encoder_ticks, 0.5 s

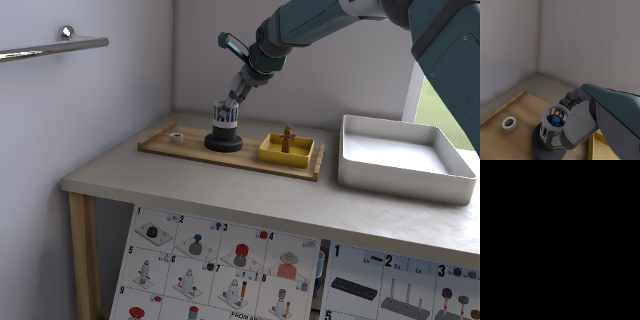R joints 30 45 66 25 42, 741 -349 98, 40 23 -88, 47 -88 -1, 47, tips 15 15 125, 21 76 125, 4 77 125. Torso joints 470. Base. Camera 137 364 334, 57 -74 -36, -77 -64 8
2385,2560,2794,2332,2523,47,15,15,125,21,76,125,4,77,125,470,0,0,2048

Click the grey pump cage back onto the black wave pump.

2385,2569,2798,2321,2523,31,17,51,115,20,53,120,4,64,122,470,0,0,2048
